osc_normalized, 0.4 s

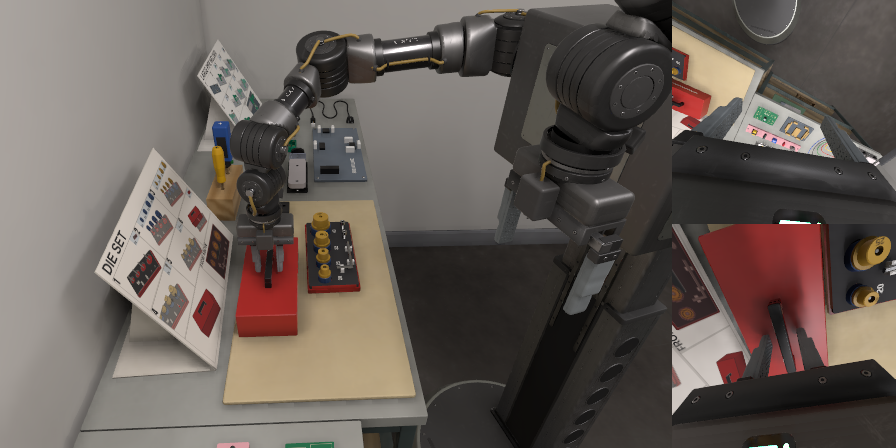R 596 -232 94, 0 0 -100, -96 27 0, 35. L 371 230 422, 0 0 -100, 0 100 0, 110. Base. Camera 713 523 755, -27 -76 -59, -95 32 2

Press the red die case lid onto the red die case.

[0.001, -0.003, -0.038, 0.000, 0.000, 0.000, 0.36, 0.000, 0.000, 0.000, 0.000, 0.000, 0.000, -1.00, 0.000, 0.000, 0.000]
